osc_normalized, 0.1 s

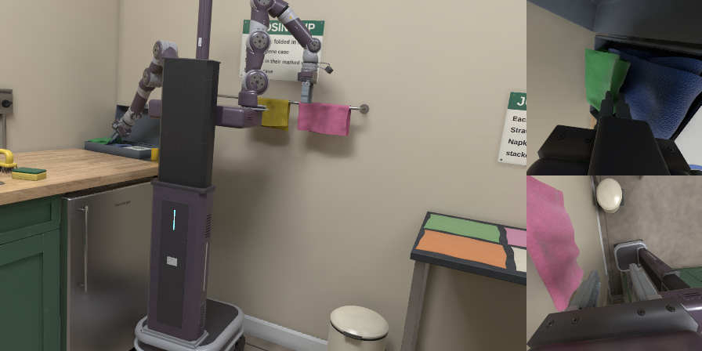R 171 -383 1275, 0 0 -100, -100 0 0, 54. L 284 716 972, 6 70 -71, -6 -71 -70, 9. Base. Camera -1617 -858 1270, 93 33 -18, 35 -93 9

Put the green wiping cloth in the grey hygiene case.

[0.000, 0.000, 0.000, 0.000, 0.000, 0.000, -0.15, -0.002, -0.032, -0.018, -0.005, 0.005, 0.000, 0.91, 0.000, 0.000, 0.000]
